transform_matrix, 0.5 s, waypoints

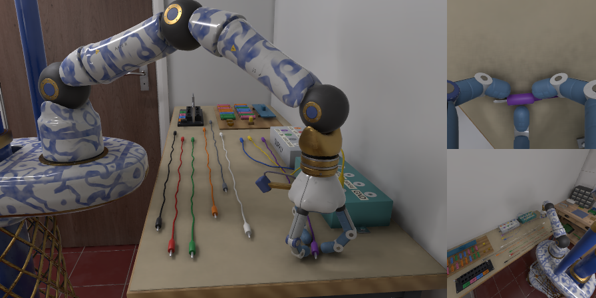R 559 -335 852, 0 0 -100, 77 63 0, 27, tips 0 -22 132, 19 10 132, -19 11 132. Base. Camera 361 -862 1215, 8 95 -31, 100 -8 0
matrix: -0.632 0.775 0.002 0.559 0.775 0.632 0.001 -0.335 0.000 0.003 -1.000 0.852; gripper: 0.027; thumb: 0.000 -0.022 0.132; index: 0.019 0.010 0.132; middle: -0.019 0.011 0.132
base: 0.000 0.000 0.000

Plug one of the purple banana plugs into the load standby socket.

matrix: -0.902 0.407 -0.142 0.557 0.429 0.823 -0.373 -0.321 -0.035 -0.397 -0.917 0.903; thumb: 0.000 -0.021 0.132; index: 0.019 0.011 0.132
